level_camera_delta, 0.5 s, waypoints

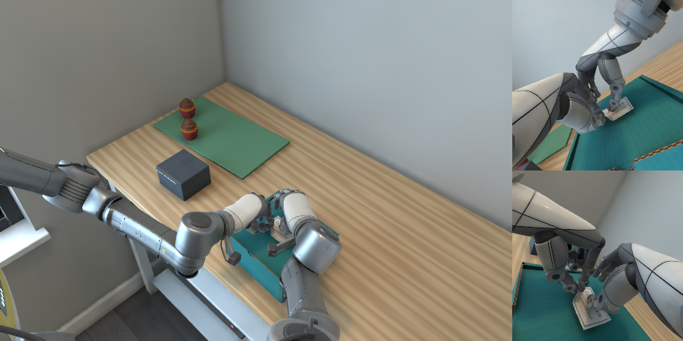R 34 841 747, -21 86 47, -6 -49 87, 35, tips 15 27 133, 25 79 135, 6 78 135, -12 79 131. L 3 849 732, 37 86 35, -60 51 -61, 0, tips 17 -44 134, 18 -54 135, 7 -48 68, -11 -47 61. Base. Camera 966, -2 67 74, 100 3 0

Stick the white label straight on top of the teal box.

R505502503501504499509t498491501i500499500m500500500r500500500 L500497500500500500500t500501500i500500500m500500500r500500500 B500500500
